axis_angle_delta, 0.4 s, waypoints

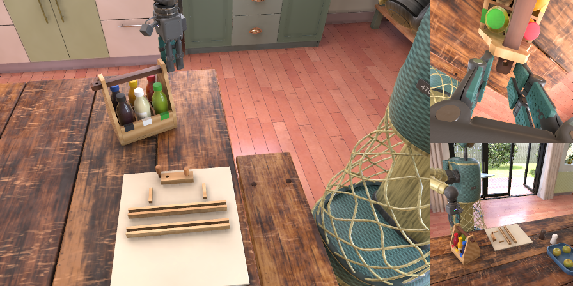R 722 -439 205, -1 0 -100, 8 -100 0, 32. Camera 941 412 741, -27 -65 -71, -92 39 0

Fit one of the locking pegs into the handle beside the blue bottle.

position: 0.4 1.3 4.5; gripper: 2.8
